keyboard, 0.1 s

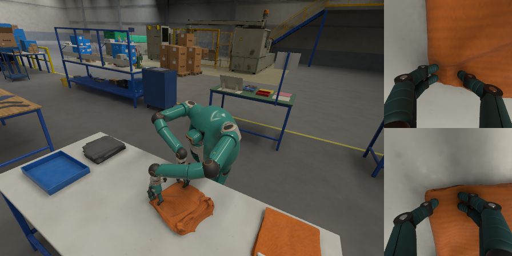R -27 884 929, 3 100 -3, 73 -4 -68, 36, tips 0 -27 145, 12 26 147, -12 26 147. L -174 885 779, -3 100 2, 73 4 -68, 36, tips 0 27 145, 12 -26 146, -12 -26 146. Base. Camera 909, 2 45 89, 100 -5 0

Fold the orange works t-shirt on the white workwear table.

R> x11 thumb 0 6 -2 index 0 -4 -2 middle 0 -4 -1 L> x11 thumb 0 -7 -2 index 0 5 -1 middle 0 5 -1
